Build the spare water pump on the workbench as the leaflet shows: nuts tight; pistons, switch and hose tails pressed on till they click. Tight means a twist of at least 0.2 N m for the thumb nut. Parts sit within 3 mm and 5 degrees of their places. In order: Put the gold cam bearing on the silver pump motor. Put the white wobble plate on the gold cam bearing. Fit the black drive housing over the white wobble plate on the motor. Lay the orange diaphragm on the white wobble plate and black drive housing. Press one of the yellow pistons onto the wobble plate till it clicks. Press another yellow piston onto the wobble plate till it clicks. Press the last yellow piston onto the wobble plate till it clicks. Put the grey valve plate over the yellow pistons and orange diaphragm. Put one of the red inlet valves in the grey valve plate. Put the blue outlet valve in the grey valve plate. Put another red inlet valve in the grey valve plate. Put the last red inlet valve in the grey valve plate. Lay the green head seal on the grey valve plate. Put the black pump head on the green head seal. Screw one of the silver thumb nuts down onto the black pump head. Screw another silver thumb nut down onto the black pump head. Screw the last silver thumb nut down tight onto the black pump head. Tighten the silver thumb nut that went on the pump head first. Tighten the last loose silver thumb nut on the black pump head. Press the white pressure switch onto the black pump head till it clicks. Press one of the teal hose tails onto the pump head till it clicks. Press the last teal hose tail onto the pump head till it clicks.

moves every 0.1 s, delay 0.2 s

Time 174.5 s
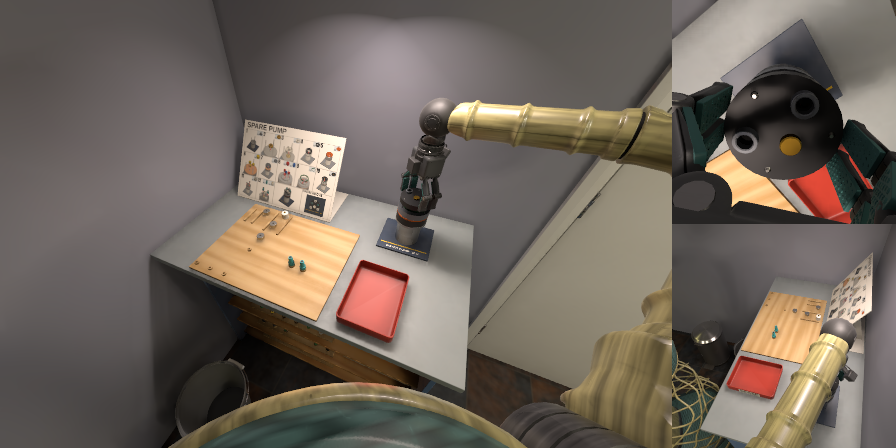C544 R561620400500600499529499404094e652548323 E487543

R500503499
hold
hold
R500501500499500500510
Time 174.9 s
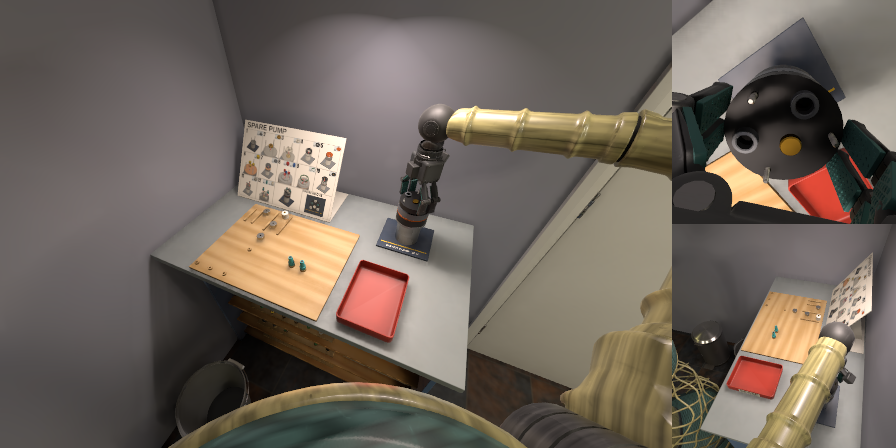C544 R561622400500600499529500404094e652548323 E487543

R500501500499500500507
hold
hold
R499496499
R499490499e501500499
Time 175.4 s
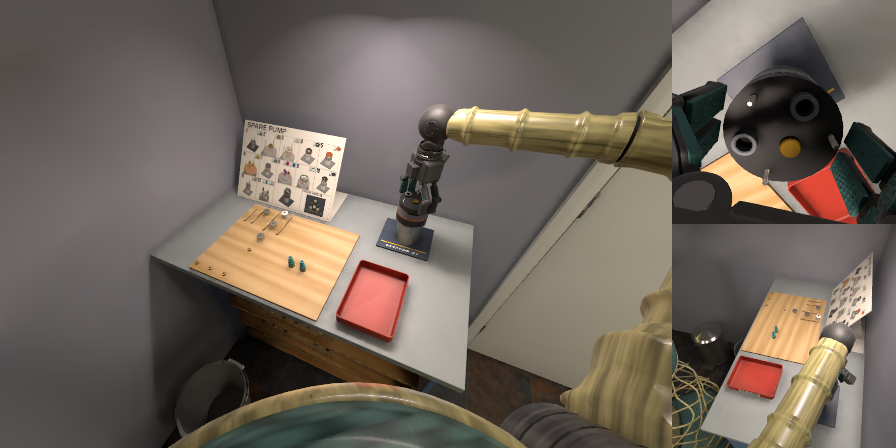C544 R561623400499600499529499404102e652548323 E487543

R496480500e499497500
R492470502500498500500e495490502
R478472505500492500460e484484512
R457483509500486499460e471481525
